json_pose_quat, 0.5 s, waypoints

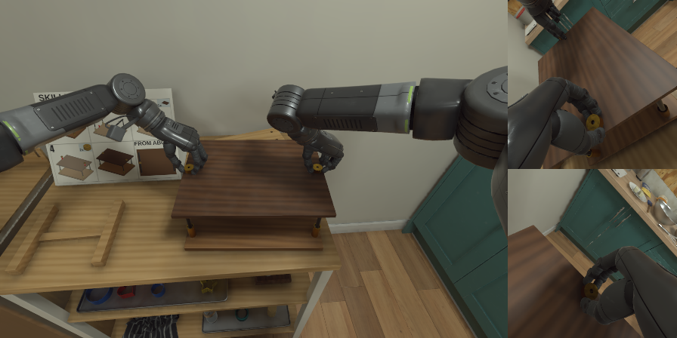R 538 -163 690, 1 0 -100, 26 -96 1, 18, tips 14 30 124, 24 62 125, 5 63 125, -10 43 56, -22 42 51. L 534 171 691, 0 0 -100, 3 100 0, 17, tips 16 -31 124, 24 -62 125, 6 -64 125, -10 -43 56, -22 -42 51. Base. Head 0 44. Camera 75 1 1128, 72 0 -69, 0 -100 0
{"right": {"position": [0.538, -0.163, 0.690], "rotation": [0.003, 0.991, 0.133, 0.004], "gripper": 0.018, "thumb": [0.014, 0.030, 0.124], "index": [0.024, 0.062, 0.125], "middle": [0.005, 0.063, 0.125], "ring": [-0.010, 0.043, 0.056], "little": [-0.022, 0.042, 0.051]}, "left": {"position": [0.534, 0.171, 0.691], "rotation": [0.002, 0.017, 1.000, -0.002], "gripper": 0.017, "thumb": [0.016, -0.031, 0.124], "index": [0.024, -0.062, 0.125], "middle": [0.006, -0.064, 0.125], "ring": [-0.010, -0.043, 0.056], "little": [-0.022, -0.042, 0.051]}, "base": [0.000, 0.000, 0.000], "head": [0.002, 0.761]}

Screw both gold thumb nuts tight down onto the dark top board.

{"right": {"position": [0.540, -0.163, 0.690], "rotation": [0.000, 0.965, 0.264, 0.001], "gripper": 0.021, "thumb": [0.014, 0.027, 0.124], "index": [0.024, 0.065, 0.126], "middle": [0.006, 0.066, 0.125], "little": [-0.021, 0.042, 0.051]}, "left": {"position": [0.536, 0.172, 0.690], "rotation": [0.001, -0.089, 0.996, 0.000], "gripper": 0.021, "thumb": [0.016, -0.030, 0.124], "index": [0.024, -0.064, 0.125], "middle": [0.006, -0.067, 0.125], "ring": [-0.011, -0.044, 0.055], "little": [-0.021, -0.041, 0.051]}}
